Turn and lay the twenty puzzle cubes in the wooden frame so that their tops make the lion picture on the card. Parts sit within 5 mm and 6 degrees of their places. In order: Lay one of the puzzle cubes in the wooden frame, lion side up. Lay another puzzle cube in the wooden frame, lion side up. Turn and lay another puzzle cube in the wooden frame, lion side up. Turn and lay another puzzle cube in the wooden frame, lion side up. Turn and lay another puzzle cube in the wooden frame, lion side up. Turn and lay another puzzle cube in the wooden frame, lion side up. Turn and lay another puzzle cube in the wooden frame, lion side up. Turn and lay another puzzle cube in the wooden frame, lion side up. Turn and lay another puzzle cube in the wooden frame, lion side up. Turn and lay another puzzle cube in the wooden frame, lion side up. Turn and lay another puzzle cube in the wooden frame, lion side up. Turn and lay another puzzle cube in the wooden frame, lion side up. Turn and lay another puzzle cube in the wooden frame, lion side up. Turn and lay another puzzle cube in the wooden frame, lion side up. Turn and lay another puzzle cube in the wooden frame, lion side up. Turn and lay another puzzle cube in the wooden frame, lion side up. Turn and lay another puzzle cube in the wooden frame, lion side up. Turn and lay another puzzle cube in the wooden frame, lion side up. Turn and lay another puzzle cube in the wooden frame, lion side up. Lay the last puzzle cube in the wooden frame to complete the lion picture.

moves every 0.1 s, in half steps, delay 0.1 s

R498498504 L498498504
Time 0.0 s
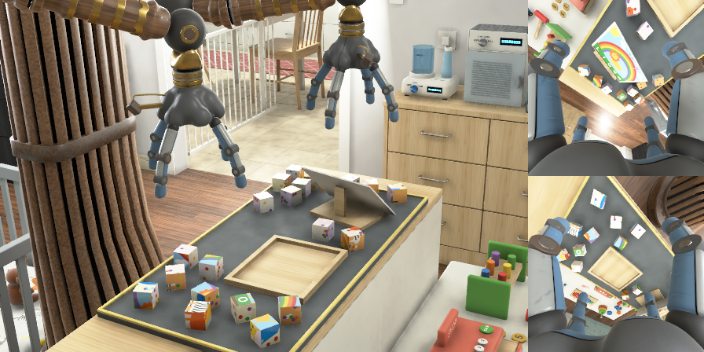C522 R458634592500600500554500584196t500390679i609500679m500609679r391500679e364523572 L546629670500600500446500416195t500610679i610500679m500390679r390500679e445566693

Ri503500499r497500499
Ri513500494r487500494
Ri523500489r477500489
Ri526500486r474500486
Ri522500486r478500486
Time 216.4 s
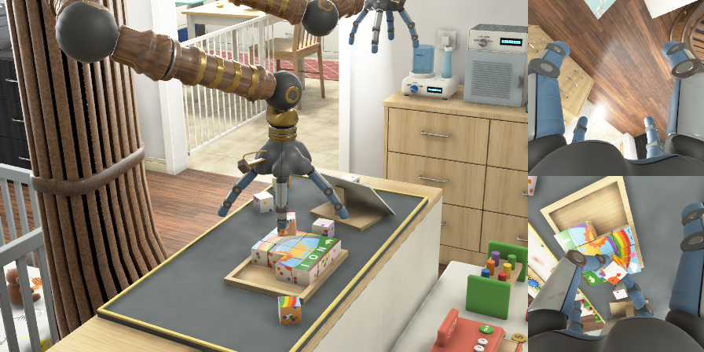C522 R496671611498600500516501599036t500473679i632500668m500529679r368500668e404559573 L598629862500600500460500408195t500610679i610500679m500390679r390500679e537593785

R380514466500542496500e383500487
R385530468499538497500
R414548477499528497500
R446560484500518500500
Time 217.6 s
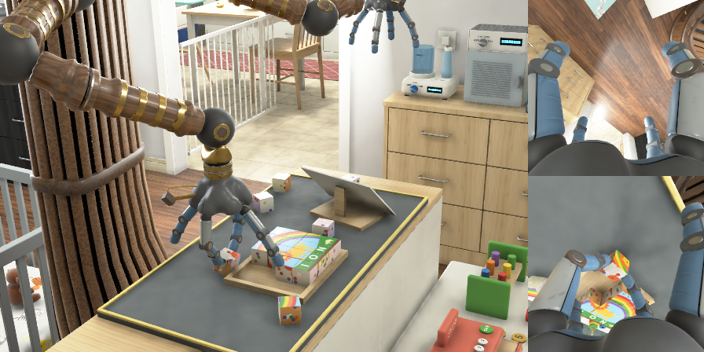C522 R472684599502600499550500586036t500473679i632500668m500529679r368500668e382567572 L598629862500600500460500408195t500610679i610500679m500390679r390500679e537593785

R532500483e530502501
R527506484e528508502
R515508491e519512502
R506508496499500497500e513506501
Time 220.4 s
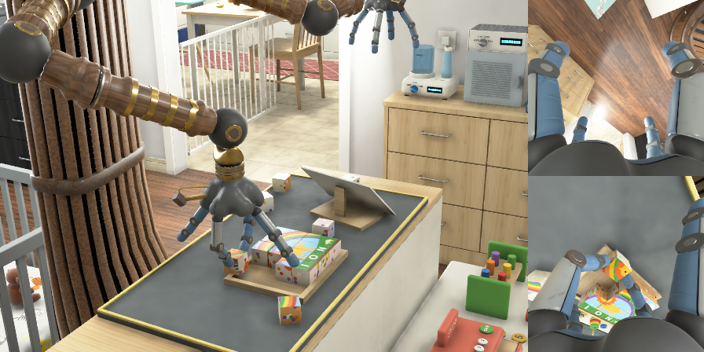C522 R476684596501600500550500586036t500473679i638500665m500529679r361500663e385566572 L598629862500600500460500408195t500610679i610500679m500390679r390500679e536592785

R499456502500502500500i502500498r503500502
R502446501503514499500r503500502
R506448501506530496500
R513468499510554492500e478508501
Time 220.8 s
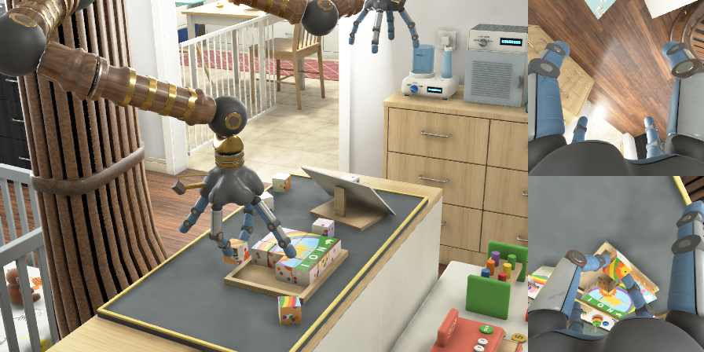C522 R477675596501600501557498582036t500473679i633500668m500529680r367500668e382562572 L598629862500600500460500408195t500610679i610500679m500390679r390500679e536592785

R521490498512574488500e476532505
R522500499514584484500e465548509
R522500499511586481500
R522500501506584481500
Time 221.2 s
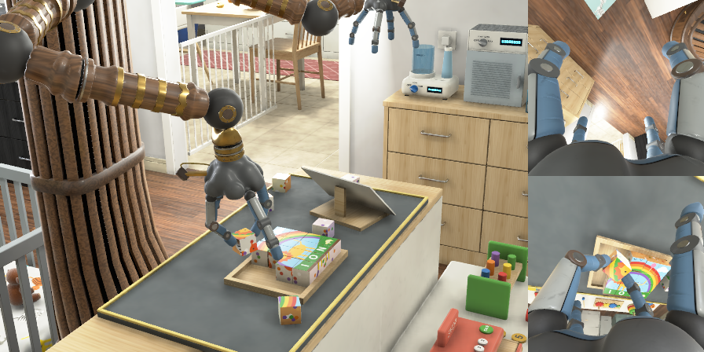C522 R481673596511599506588487546036t500473679i633500669m500529680r368500668e376568573 L598629862500600500460500408195t500610679i610500679m500390679r390500679e536592785

R520500505505580480500
R519502506501578478500
R519504506496576480500
R517504506494564484500e500570524
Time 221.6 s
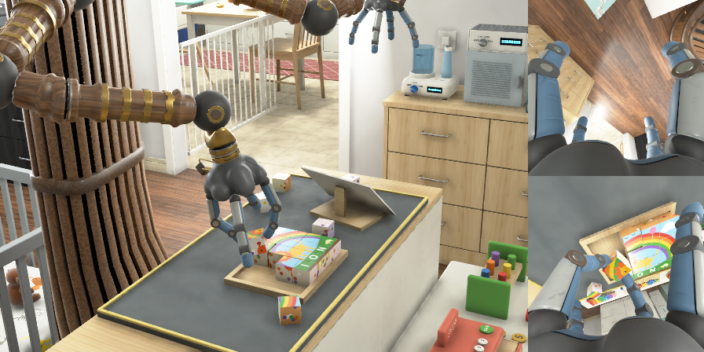C522 R487673596529596495593471479036t500473679i633500669m500528680r368500669e367586579 L597629862500600500460500408195t500610679i610500679m500390679r390500679e536592785

R514504504497548488500e509554519
R509504504497528492500
hold
hold
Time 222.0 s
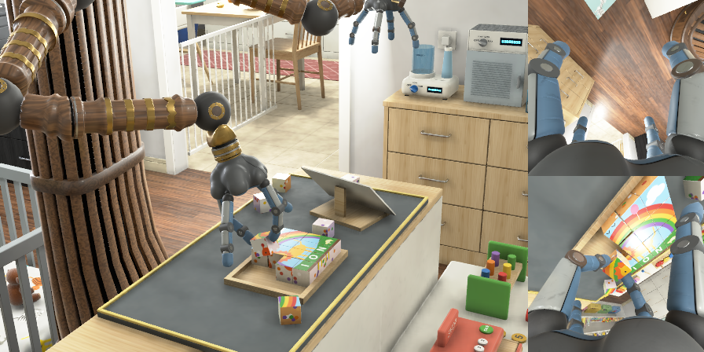C522 R490674596532593483580464452036t500473679i633500669m500528680r368500669e367594582 L598629862500600500460500408195t500610679i610500679m500390679r390500679e536592785

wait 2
R497498501
hold
R497498503
hold
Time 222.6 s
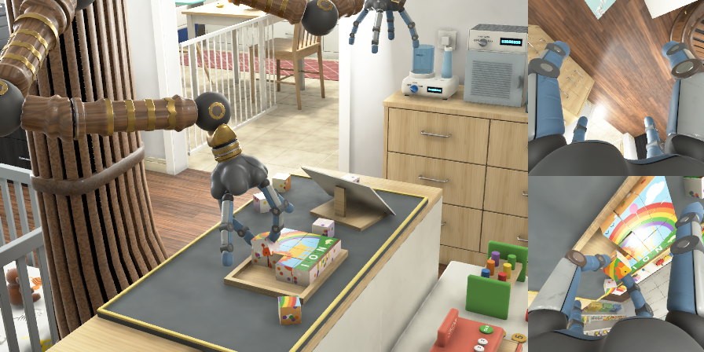C522 R490674596532593483580463453036t500473679i633500669m500528680r368500669e367594582 L598629862500600500460500408195t500610679i610500679m500390679r390500679e536592785

hold
R499500502
hold
hold
hold
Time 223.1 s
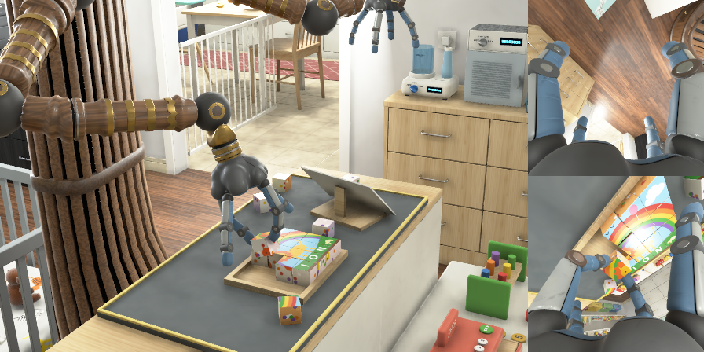C522 R490674597532593483580463453036t500473679i633500669m500528680r368500669e367594582 L598629862500600500460500408195t500610679i610500679m500390679r390500679e536592785

R496508500501498498500
R493520501502496496500
R493532501502496496500
R497536501
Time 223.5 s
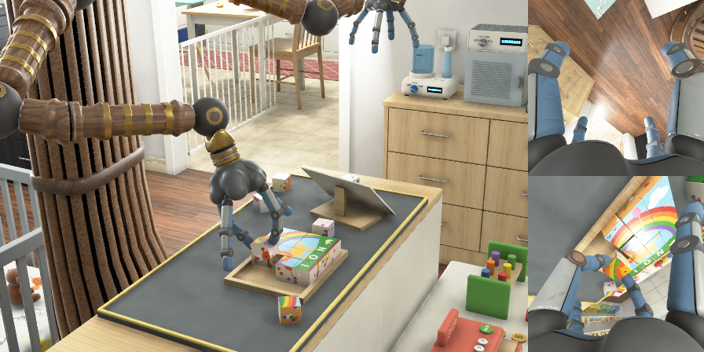C522 R489679597534593485581463455036t500473679i633500669m500528680r368500669e365597583 L598629862500600500460500408195t500610679i610500679m500390679r390500679e536592785

R504534502
R506528505
R505516504
R502506505t500502499i504500497m500495498
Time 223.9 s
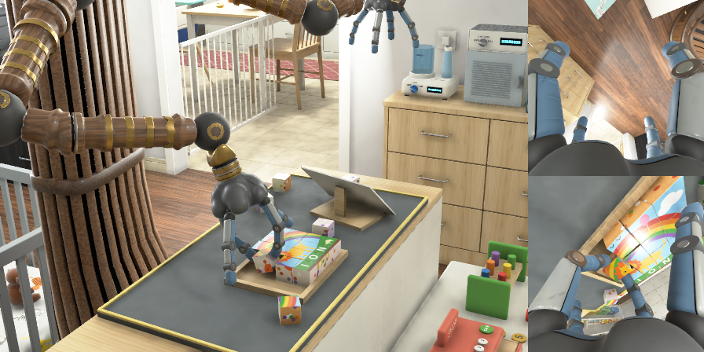C522 R491685597534593485581463455036t500473679i633500669m500528680r368500669e366600585 L598629862500600500460500408195t500610679i610500679m500390679r390500679e536592785

R498502504t500501499i502500499m500498499
Rt500499500i501500500m500501500
R499500502t500499500m500502500e511496496
R503498499t500498500m500502500
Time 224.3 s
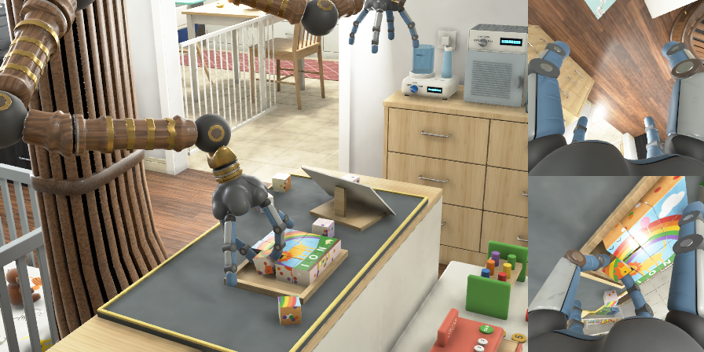C522 R491686598535593485581462455039t500471679i633500668m499530680r368500669e367600585 L597629862500600500460500408195t500610679i610500679m500390679r390500679e536592785

R509498495t500497500m500503500
R512498492t500495500i503500498m500504500r497500498
R512498492i508500494r492500494
R512496492t500498500i507500495r489500492
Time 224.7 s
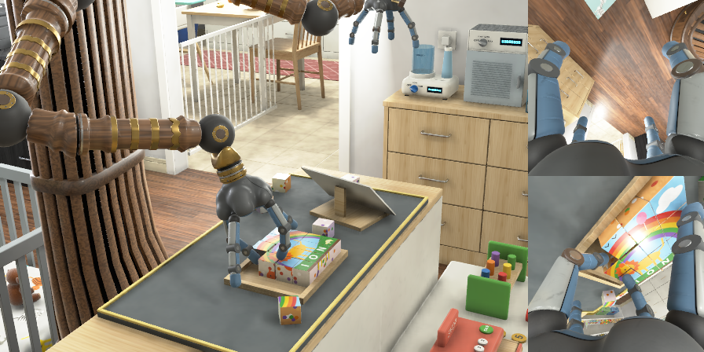C522 R493685596534593485581463455046t500468679i634500668m499533680r367500668e368600584 L598629862500600500460500408195t500610679i610500679m500390679r390500679e536592785

R509498495i506500495m501500499r490500492
R503500497i506500495r493500494
R501498498i507500494
Rr495500496
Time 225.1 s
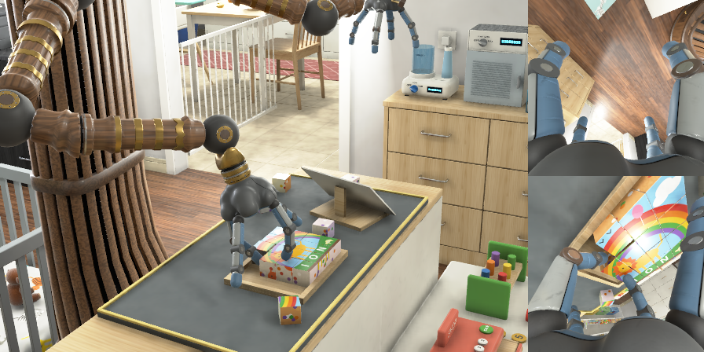C522 R495685595534593485581463455048t500466679i643500660m500533679r358500661e370600584 L598629862500600500460500408195t500610679i610500679m500390679r390500679e536592785

hold
Rt500501499r496500497
Rr499500499
R497498503t500502499
